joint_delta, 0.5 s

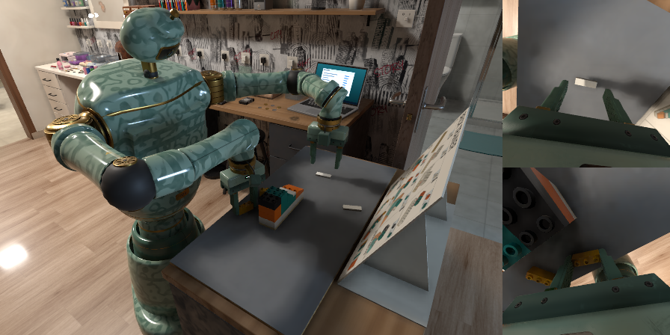R joints 107 16 -95 108 -121 104 79, 434 -11 28, -1 -1 -100, -33 -94 1, 47. L joints 102 50 -82 99 130 -119 6, 541 270 61, -1 0 -100, 99 13 0, 66. Torso joints 208. Base. Camera 856 -522 544, -52 68 -51, 81 59 -5

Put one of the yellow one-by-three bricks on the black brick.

R530502552488513567591490 B500500500
